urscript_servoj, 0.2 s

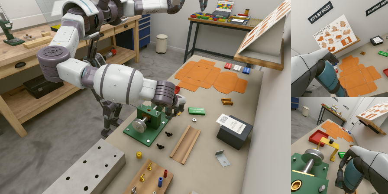R joints 101 63 -87 77 122 -60 -65, 769 -423 74, 3 4 -100, 39 92 5, 4, tips 24 41 133, 27 75 136, 9 56 78. L joints 110 43 -48 115 68 -112 57, 659 164 462, 0 0 -100, -100 0 0, 119, tips 22 14 152, 30 -130 154, 6 -130 154. Torso joints 478. Base. Camera 875 -1007 656, -32 71 -63, 91 42 0
servoj([1.7712, 1.0981, -1.5108, 1.3479, 2.1283, -1.0512, -1.1326]) # right
rq_move(247) # right
set_thumb([0.024, 0.041, 0.133]) # right
set_index([0.027, 0.075, 0.136]) # right
set_middle([0.009, 0.056, 0.078]) # right
servoj([1.9274, 0.7420, -0.8347, 1.9985, 1.1874, -1.9504, 0.9961]) # left
rq_move(0) # left
set_thumb([0.022, 0.014, 0.152]) # left
set_index([0.030, -0.130, 0.154]) # left
set_middle([0.006, -0.130, 0.154]) # left
set_torso([0.478])
set_base([0.000, 0.000, 0.0000])

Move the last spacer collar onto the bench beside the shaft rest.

servoj([1.7315, 1.0696, -1.5293, 1.3100, 2.1374, -0.9927, -1.1711]) # right
rq_move(255) # right
set_thumb([0.025, 0.047, 0.131]) # right
set_index([0.029, 0.066, 0.131]) # right
set_middle([0.009, 0.055, 0.079]) # right
servoj([1.9282, 0.7419, -0.8336, 1.9993, 1.1887, -1.9515, 0.9972]) # left
set_base([0.000, 0.000, -0.0001])
